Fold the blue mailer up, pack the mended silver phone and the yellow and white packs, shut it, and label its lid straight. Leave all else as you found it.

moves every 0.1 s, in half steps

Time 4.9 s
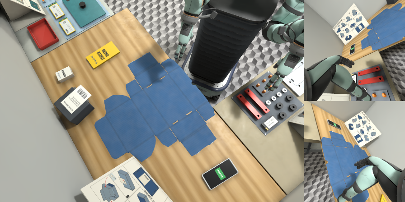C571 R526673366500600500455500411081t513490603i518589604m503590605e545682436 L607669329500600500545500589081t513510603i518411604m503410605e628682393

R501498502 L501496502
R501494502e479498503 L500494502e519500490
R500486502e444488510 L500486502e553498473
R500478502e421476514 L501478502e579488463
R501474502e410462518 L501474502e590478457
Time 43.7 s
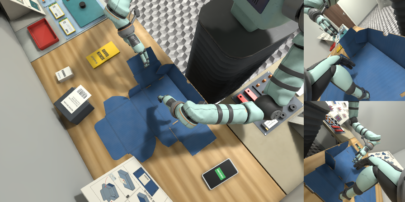C571 R483673355502600495557495418075t513496604i518583605m504585606e486635444 L511694309496600501568503427074t513504604i518418606m503417605e597665298

R552516418511500505500 L507482442504506528500
R552528420 L503494433505510530500
R552534420 L501498433505512532500
R554534420 L504504431503510530500
R553538424 L507510428503508523500
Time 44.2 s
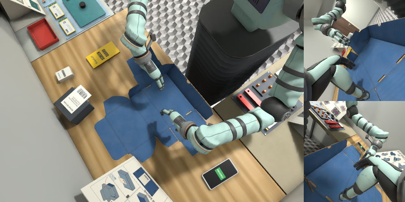C571 R497680332500600501557501418075t512495604i518583605m504583606e492637421 L511692291469595506558524422074t513504604i518418606m503417605e602665297

R542556434 L510522422501506515500e479488493
R530578450 L511532425
R517592471 L507522454
R507592489 L503506488
R502570500 L501498502
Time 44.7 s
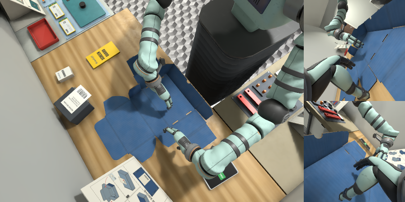C571 R505701319500600501557501418075t512495604i518583605m504583606e505644407 L513698276463593508554528421074t513504604i518418606m503417605e598662295

R501544504
R501530504
R501526504
R501524506m500502501
Rt501501500
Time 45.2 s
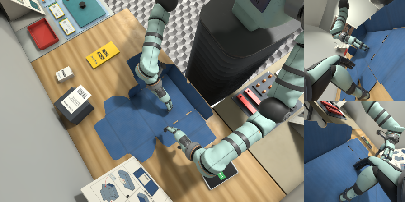C571 R505707319500600499557499418075t512494604i518583605m503581604e509646405 L513697276463593507554528421074t513504604i518418606m503417605e598662295

Rm500503502
Rt502502501m500504502
R498524508
Rt502503501m500505502
Rm500505503 L498496500
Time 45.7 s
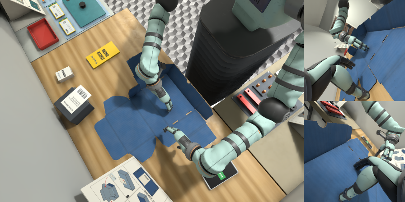C571 R505707319500600498557499418075t512494604i518583605m504581604e509646404 L513698276463593507554528421074t513504604i518418606m503417605e597662295

Rm500506503
Rt502503501m499506503
hold
Rm499507502
hold
Rt502503500 Li500499500
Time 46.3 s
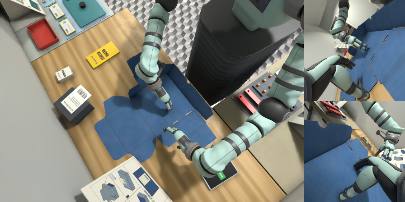C571 R505707319500600498557498418074t512495605i518583605m504581605e509646405 L513697276463593507554528421074t513504604i518418606m503417605e597662295

Rm499508502 Lt500502500i499498499m500510500
Lt500504500i497496499m500534486
Lt500505499i496495498m501541470
Rm498508501 Lt500504499i496495499m502534460
Rm498509501 Lt500503499m502515470
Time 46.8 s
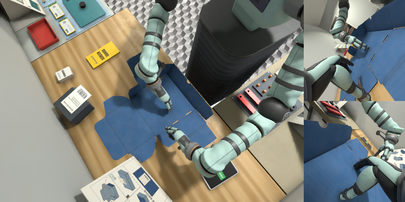C571 R505707319500600497557498418074t512496604i518583605m504582605e509646405 L513697276463593507554528421060t513509603i514411604m505461572e597662295

hold
Lm500501495
hold
Rm498509501 Lt500495501i500506501
L499502498t501490499i500511497
Rt502502501 L499506498t500486494i500516490
